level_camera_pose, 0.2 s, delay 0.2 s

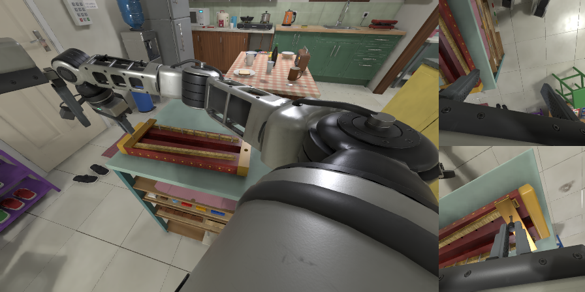R -312 313 402, 7 98 16, -89 -1 45, 12. L -287 154 180, 0 100 0, -63 0 -78, 110. Base. Head -51 44. Camera 428, 0 70 71, 100 0 0
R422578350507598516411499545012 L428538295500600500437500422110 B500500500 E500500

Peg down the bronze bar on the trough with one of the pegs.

R422585351508598516411500545000
